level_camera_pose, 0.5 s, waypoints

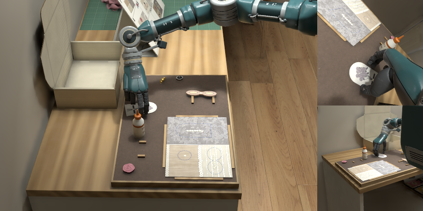R -82 1011 1240, 0 100 0, 16 0 -99, 55, tips 15 12 125, 23 82 125, 6 82 125, -10 40 65, -21 39 59. Base. Camera 1833, -2 63 77, 100 3 0
R480753560500600500516500401055t500500500i500500500m500500500r500500500l500500500 B500500500

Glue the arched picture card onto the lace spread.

R480754560500600500516500401057t500499500i500501500m500501500l500499500
